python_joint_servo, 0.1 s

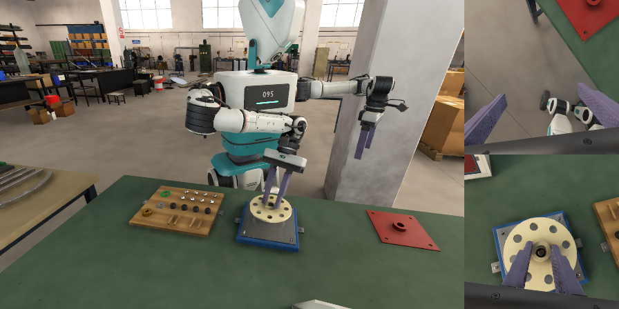R joints 93 19 -102 111 76 -103 150, 421 -132 91, 23 -40 -89, -86 -51 1, 33. L joints 99 76 -88 122 -82 99 -109, 360 340 166, 0 0 -100, 43 -91 -1, 128. Torso joints 371. Base. Camera 901 -481 539, -83 36 -43, 40 92 1
right.servo_j([1.631, 0.336, -1.772, 1.932, 1.333, -1.798, 2.616])
right.gripper.move(0.033)
left.servo_j([1.730, 1.335, -1.532, 2.127, -1.438, 1.720, -1.900])
left.gripper.move(0.128)
torso.move(0.371)
base.move(0.000, 0.000, 0.000)

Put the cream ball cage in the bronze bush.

right.servo_j([1.625, 0.321, -1.784, 1.903, 1.343, -1.796, 2.593])
right.gripper.move(0.029)
left.servo_j([1.727, 1.336, -1.534, 2.128, -1.441, 1.716, -1.901])
torso.move(0.373)
